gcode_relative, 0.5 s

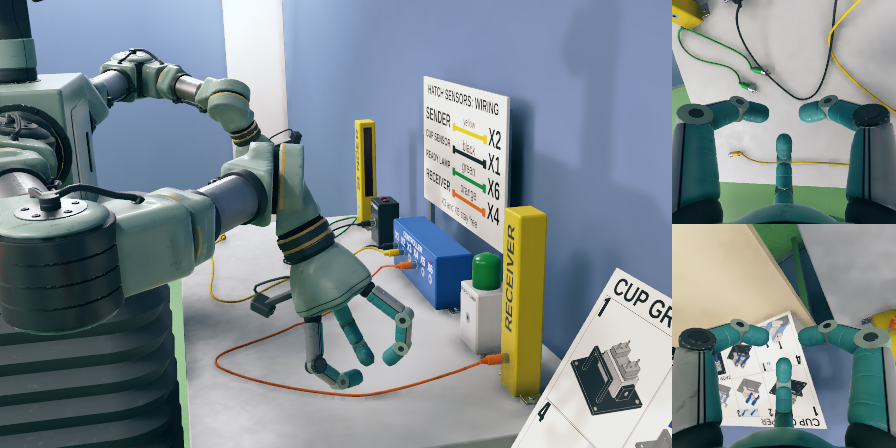R 435 -413 139, 39 -19 -90, 82 51 25, 34, tips 0 -25 133, 21 12 133, -21 12 132. L 435 407 142, 39 19 -90, 27 -96 -9, 34, tips 0 25 133, 22 -13 132, -22 -13 133. Base. Camera 254 -1175 530, 18 95 -27, 98 -20 -3

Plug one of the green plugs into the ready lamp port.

T1 G91 G1 X-0.1 Y0.1 Z0.1 A0.0 B0.0 C0.0 S33.8
T2 G91 G1 X34.0 Y40.2 Z-26.6 A-3.3 B5.4 C5.0 S33.2
T2 M100 (middle) 1.2 0.1 0.1
